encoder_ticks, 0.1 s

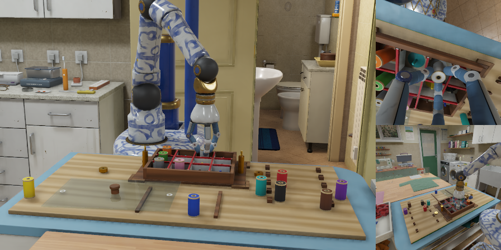R joints -22 12 24 120 -6 49 -29, 326 252 67, 0 0 -100, 21 98 0, 23, tips 0 -19 146, 18 10 146, -17 10 146. Torso joints 478. Base. Camera 1690 409 501, -96 -15 -25, -15 99 1
1800,2179,2318,3416,1979,2610,1723,23,0,-19,146,18,10,146,-17,10,146,478,0,0,2048

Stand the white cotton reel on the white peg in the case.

1800,2181,2318,3417,1978,2608,1723,27,0,-22,146,20,12,146,-19,11,146,478,0,0,2048
